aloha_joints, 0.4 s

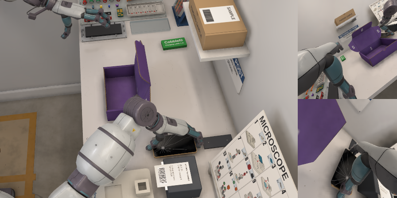R joints 94 25 -52 81 27 -83 37, 944 -140 15, 1 -17 -98, 100 -1 2, 119, tips 21 -33 141, 29 145 145, 6 145 146. L joints 41 85 -8 130 53 -41 43, 668 355 146, 34 -15 -93, -91 19 -37, 119, tips 21 44 130, 30 -160 130, 6 -160 131. Torso joints 328. Base. Camera 759 -731 1132, 9 59 -81, 99 -15 0
[0.715, 1.483, -0.138, 2.262, 0.931, -0.714, 0.759, 1.00, 0.021, 0.044, 0.130, 0.030, -0.160, 0.130, 0.006, -0.160, 0.131, 1.636, 0.435, -0.916, 1.415, 0.466, -1.448, 0.639, 1.00, 0.021, -0.033, 0.141, 0.029, 0.145, 0.145, 0.006, 0.145, 0.146, 0.328, 0.000, 0.000, 0.000]

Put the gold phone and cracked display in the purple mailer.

[0.718, 1.479, -0.139, 2.261, 0.932, -0.717, 0.756, 1.00, 0.022, 0.044, 0.130, 0.030, -0.160, 0.130, 0.006, -0.161, 0.131, 1.634, 0.435, -0.917, 1.414, 0.466, -1.447, 0.640, 1.00, 0.021, -0.030, 0.143, 0.029, 0.138, 0.148, 0.006, 0.141, 0.147, 0.328, 0.000, 0.000, 0.000]
